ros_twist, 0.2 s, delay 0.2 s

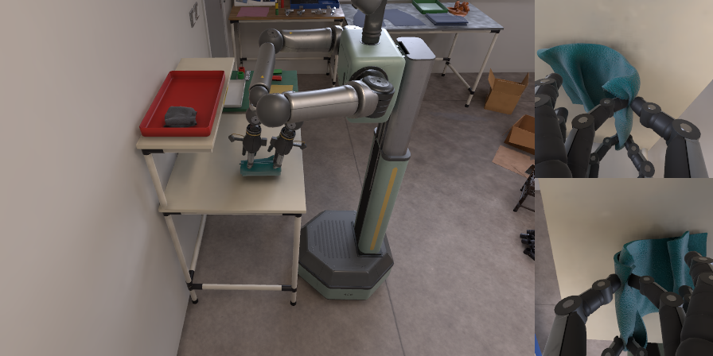R 501 128 112, 16 5 -99, 9 -100 -4, 2, tips 0 -12 143, 23 77 145, 0 8 146, -23 77 145. L 393 119 110, 31 -7 -95, -4 100 -8, 1, tips 0 17 142, 23 -78 145, 0 -1 146, -23 -79 145. Base. Camera 366 1243 1039, 4 -74 -67, -100 -3 -2

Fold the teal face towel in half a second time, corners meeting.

right_twist: {linear: {x: 0.003, y: -0.139, z: 0.173}, angular: {x: 0.00, y: 0.00, z: 0.00}}
right_gripper: {position: 0.000}
right_thumb: {thumb_x: 0.000, thumb_y: 0.000, thumb_z: 0.000}
right_index: {index_x: 0.000, index_y: 0.000, index_z: 0.000}
right_middle: {middle_x: 0.000, middle_y: 0.000, middle_z: 0.000}
right_ring: {ring_x: 0.000, ring_y: 0.000, ring_z: 0.000}
left_twist: {linear: {x: 0.004, y: -0.138, z: 0.174}, angular: {x: 0.00, y: 0.00, z: 0.00}}
left_gripper: {position: 0.000}
left_thumb: {thumb_x: 0.000, thumb_y: 0.000, thumb_z: 0.000}
left_index: {index_x: 0.000, index_y: 0.000, index_z: 0.000}
left_middle: {middle_x: 0.000, middle_y: 0.000, middle_z: 0.000}
left_ring: {ring_x: 0.000, ring_y: 0.000, ring_z: 0.000}
cmd_vel: {linear: {x: 0.000, y: 0.000}, angular: {z: 0.00}}
